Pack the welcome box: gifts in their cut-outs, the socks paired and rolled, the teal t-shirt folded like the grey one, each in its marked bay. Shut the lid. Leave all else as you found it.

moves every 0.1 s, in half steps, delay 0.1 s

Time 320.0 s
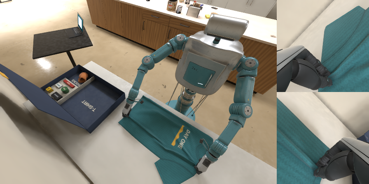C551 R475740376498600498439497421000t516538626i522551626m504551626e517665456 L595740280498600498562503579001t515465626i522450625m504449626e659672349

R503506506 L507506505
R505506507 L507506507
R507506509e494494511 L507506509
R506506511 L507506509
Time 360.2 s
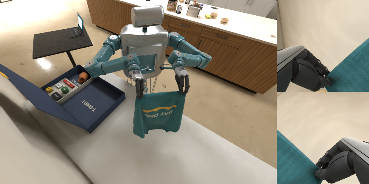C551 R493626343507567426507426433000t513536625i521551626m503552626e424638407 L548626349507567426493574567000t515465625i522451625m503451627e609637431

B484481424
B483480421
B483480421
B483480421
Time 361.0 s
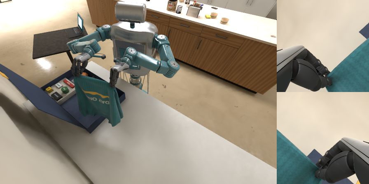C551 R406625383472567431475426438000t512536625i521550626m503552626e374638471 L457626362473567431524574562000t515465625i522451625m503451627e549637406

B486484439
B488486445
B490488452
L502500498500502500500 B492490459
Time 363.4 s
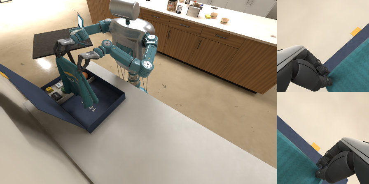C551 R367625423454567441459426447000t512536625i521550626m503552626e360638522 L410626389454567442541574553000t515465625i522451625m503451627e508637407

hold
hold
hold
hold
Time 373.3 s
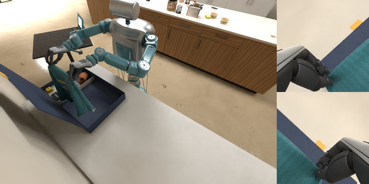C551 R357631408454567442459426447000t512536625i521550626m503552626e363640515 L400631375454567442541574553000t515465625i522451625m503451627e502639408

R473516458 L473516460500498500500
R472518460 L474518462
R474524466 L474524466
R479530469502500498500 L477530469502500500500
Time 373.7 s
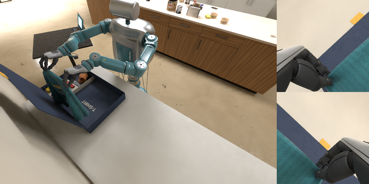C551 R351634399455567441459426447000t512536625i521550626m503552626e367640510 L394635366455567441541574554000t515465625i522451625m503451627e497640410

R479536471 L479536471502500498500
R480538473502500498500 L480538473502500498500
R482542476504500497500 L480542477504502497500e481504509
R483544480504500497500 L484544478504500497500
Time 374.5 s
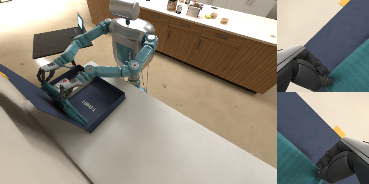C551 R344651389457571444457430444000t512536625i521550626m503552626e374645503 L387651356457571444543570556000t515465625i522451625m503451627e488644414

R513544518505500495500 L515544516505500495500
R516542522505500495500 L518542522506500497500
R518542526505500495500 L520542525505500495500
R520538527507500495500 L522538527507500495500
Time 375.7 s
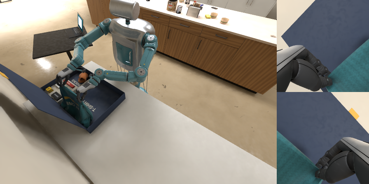C551 R356678405466583456450444434000t512536625i521550625m503552626e368657514 L399678372466583456550556566000t515465625i522451625m503451627e501656412

R525536531509500495500e494510515 L523534529509500495500
R523536531509500495500 L523536531509500495500
R523534529509500493500 L523536529507500493500
R523536529507500493500 L523536529507500493500
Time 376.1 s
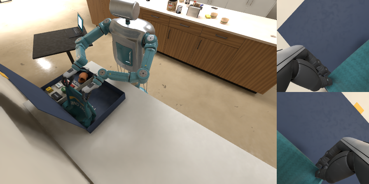C551 R361685412470587461448450431000t512536625i521550625m503552626e367660518 L404685378469587461552550569000t515465625i522451625m503451627e505659412

R520532527507500495500 L520532527507500495500
R516526524508500497500 L518526524507500495500
R513520516506500497500 L513520518
R510516511504500497500 L510514511504500497500e506498497
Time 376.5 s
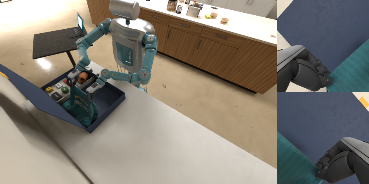C551 R365692417473590465446456428000t512536625i521550625m503552626e366663521 L408692384473590465554544571000t515465625i522451625m503451627e508662412

R505508507 L505508505
hold
hold
hold
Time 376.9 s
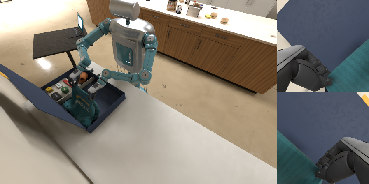C551 R366694419474591466445458428000t512536625i521550625m503552626e366664522 L410694386474591466555542572000t515465625i522451625m503451627e509662412

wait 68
R505506505502502498500 L505506507502500498500
R510514513504502497500 L510514515504500497500
R518524522505500495500 L518524522505500495500
R520530527507500495500e496506515 L520530525507500495500
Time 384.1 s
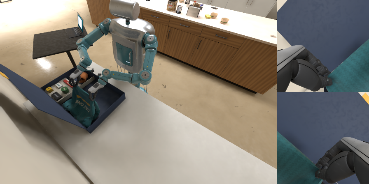C551 R367696420475591468444459428000t512536625i521550625m503552626e366664523 L411696387475591468555541573000t515465625i522451625m503451627e510663412

R521532529507500495500e496504515 L523532529507502495500
R523532529509500495500 L523532531507500495500
R523532531509500493500 L523532531509500493500
R523532531509500493500 L523532529509500493500
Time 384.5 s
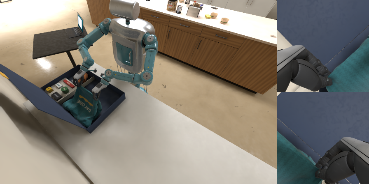C551 R372702427479594473443465426000t512536625i521550625m503552626e366666525 L415702393479594472557535574000t515465625i522451625m503451627e513666413

R523532531507500493500 L523532529509500493500
R523532529507500495500 L523532531509500495500
R523532529509500495500 L523532529509500495500
R523534529511500492500 L523534529509500493500
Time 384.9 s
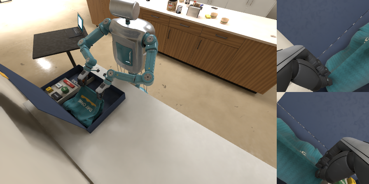C551 R377709433483596478442472424000t512537625i521550625m503552626e366669529 L420709400483596479559527576000t515465625i522451625m503451627e515668414

R520534527511500492500 L521534529509500493500e507506503
R520534527511500492500 L521534529509500493500
R521534529509500493500 L522534527511500492500
R521534529509500493500 L522534527511500492500
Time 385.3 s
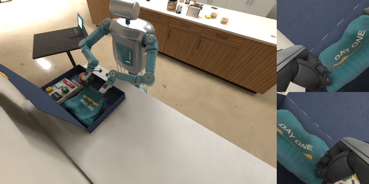C551 R382717440488598485440481422000t512537625i521550625m503552626e367672531 L425717407488598485560519578000t515465625i522451625m503451627e517670415

R521534529511500492500e501506508 L520534527511500492500
R522534527511500492500e501506506 L521534529511500490500
R522534527511500490500e503508506 L521534529511500490500
R523534529511500490500 L521534529511502492500
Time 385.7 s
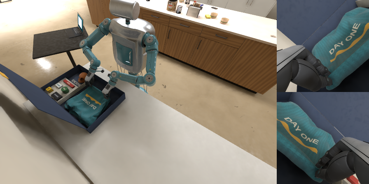C551 R387724446494600492440490421000t512536625i521550625m503552626e367674533 L430724413494600493560509579000t515465625i522451625m503451627e519673416

R523532529513500492500 L522534527511500492500
R520534527513500492500 L522534527511500490500
R518532524511500492500 L518532526511500490500
R515528520509500493500 L515528520511500492500
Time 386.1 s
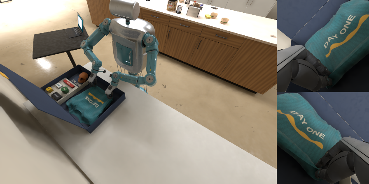C551 R391730451499600500439499421000t512536625i521550625m504552626e369676535 L434731418499600499561501579000t515465625i522451625m503451627e521676418

R513522516509500493500 L512522514509500495500
R510514511 L510516511505500495500
R505506505504500497500
R503504504 L503502504502500500500
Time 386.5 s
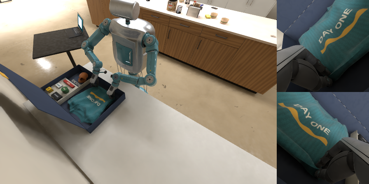C551 R394736456505600506439508421000t512536625i521550625m504552626e369678535 L438736422505600506561492579000t515465625i522451625m503451627e521677419

hold
hold
hold
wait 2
R495490495496500503500 L495490493496500501500e495490493
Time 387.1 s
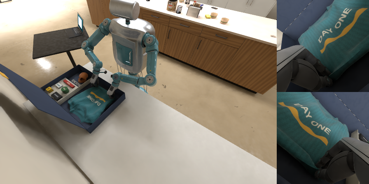C551 R395736456505600507439509421000t512536625i521550625m504552626e370678535 L438736423505600507561491579000t515465625i522451625m503451627e521677419

R488476486493500505500 L487476484493500505500
R480458475491500507500 L480458475491500507500
R475446467487500510500 L475446467487500510500
R472440464485500510500e488476488 L472440464485500510500
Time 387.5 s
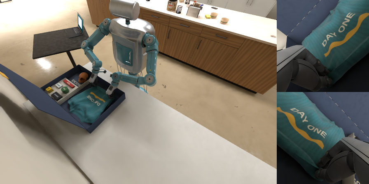C551 R393733454503600504439505421000t512536625i521550625m504552626e369677535 L436733421503600504561495579000t515465625i522451625m503451627e520675417

R470440462485500510500e488474486 L472440464486500512500
R472440464486500512500e490476485 L472440464486500512500
R474442464486500512500e492480487 L472442464485500510500
R474442466485500510500e492480489 L472440466485500510500
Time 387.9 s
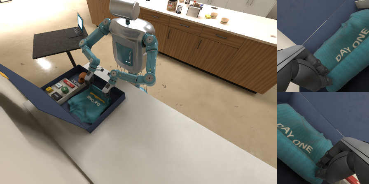C551 R386719445494600492439490421000t512536625i521550625m504552626e366672532 L429719412494599492560510579000t515465625i522451625m503451627e519671415

R472440466485500510500e492480489 L472440466485500510500
R472440466485500510500e494480489 L474440466486500512500
R474440464485500510500e494480487 L474440466486500512500
R474442466486500512500e496480486 L474440466485500510500
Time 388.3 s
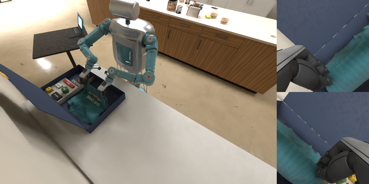C551 R380706437486597482441477423000t512536625i521550625m503552626e365667529 L423706404486597482559523577000t515465625i522451625m503451627e516667413

R474442466486500512500e496480486 L472442466485500510500
R472440466485500510500e496478486 L474440466486500512500
R475440467485500510500 L477442467486500512500
R480436473485500510500 L479436471485500510500
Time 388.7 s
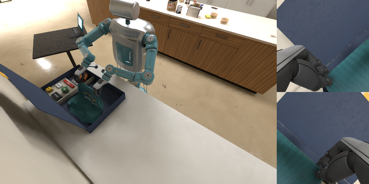C551 R375695430479594473443466425000t512536625i521550625m503552626e364663526 L418695397479594473557534575000t515465625i522451625m503451627e514662411

R482434478485500510500 L482434476485500510500
R485430484486500512500 L485430484485500510500e495474491
R490428487486500512500 L490430487485500510500e495472491
R492428487485500510500 L492428489485500510500e497474492
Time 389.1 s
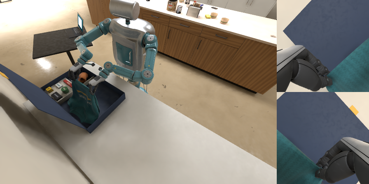C551 R370679424471588462447453430000t512537625i521550625m503552626e363659524 L413679390471588462554548570000t515465625i522451625m503451627e512658410

R492428487485500510500 L492428489486500512500
R492428489485500510500e495472493 L492426489486500512500
R493426491487500510500e495470493 L492428489487500510500
R495426493487500510500e495472495 L493426493487500508500
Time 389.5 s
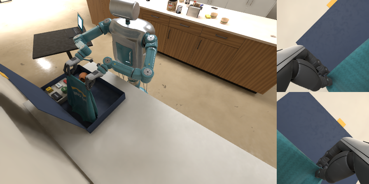C551 R368665421465582455450443435000t512537625i521550625m503552626e362654523 L411665388465582455550557565000t515465625i522451625m503451627e511653409

R497428496489500508500e497474492 L497426496489500508500
R500426500489500508500e497470492 L500426502489500508500
R503426504491500507500 L503426504491500507500
R505426507491500507500 L505426505491500507500
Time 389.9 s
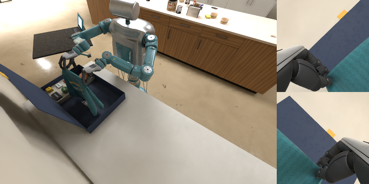C551 R367647420459575447455433441000t512537625i521550625m503552626e361648521 L410647387460575447545567559000t515465625i522451625m503451627e510647407

R505428507493500505500 L505428505493500507500
R505432505493500505500 L505434505493500505500e497468496
R503442504493500505500 L505442505493500505500e496468499
R503456504495500505500 L505456503
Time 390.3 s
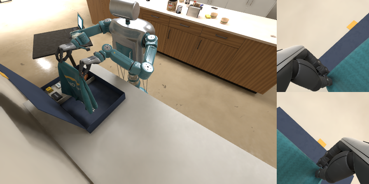C551 R368632421456570443458428445000t512537625i521550625m503552626e361642520 L411632388456569443542572555000t515465625i522452625m503451627e509641407

R501470504496500503500 L503470504496500503500
R500484502 L500484500
hold
hold
